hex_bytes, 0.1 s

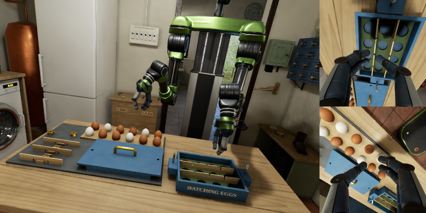R -69 321 916, -11 99 -9, 77 14 62, 25, tips 0 -22 145, 12 20 146, -12 20 146. L 287 367 635, 0 99 11, -10 11 -99, 14, tips 0 16 146, 12 -15 146, -12 -14 147. Base. Camera 501, 4 32 95, 99 -12 0

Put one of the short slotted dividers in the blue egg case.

7FA8067FC800800800CCA800800800800800800800800800809800800800800800E468008008008008008008008008008077D7800
